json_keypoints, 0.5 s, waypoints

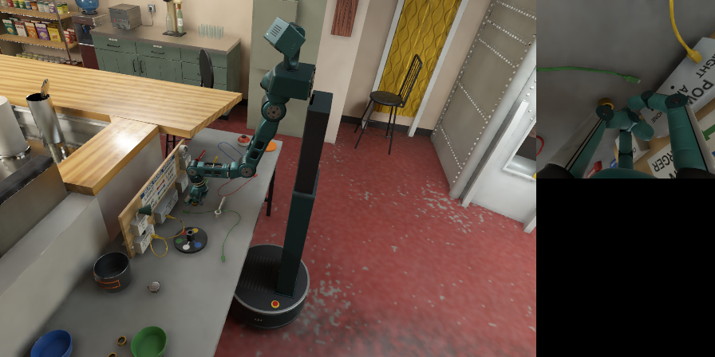R 463 76 57, 41 1 -91, 91 2 41, 18, tips 0 28 108, 11 6 138, -11 6 139. Base. Camera -126 1289 1269, 12 -78 -61, -97 -21 8
{"arm": {"points": [414.4, 75.2, 166.7, 445.8, 75.5, 49.3, 480.6, 76.2, 64.9], "thumb": [0.0, 27.6, 108.4], "index": [10.6, 6.1, 138.5], "middle": [-10.7, 6.2, 138.5]}, "base": [0.0, 0.0, 0.000]}

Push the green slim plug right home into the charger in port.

{"arm": {"points": [422.0, 89.8, 140.3, 450.9, 91.8, 21.7, 491.6, 94.2, 40.1], "thumb": [0.0, -20.9, 136.8], "index": [18.2, 10.3, 136.4], "middle": [-18.3, 10.4, 136.5]}}
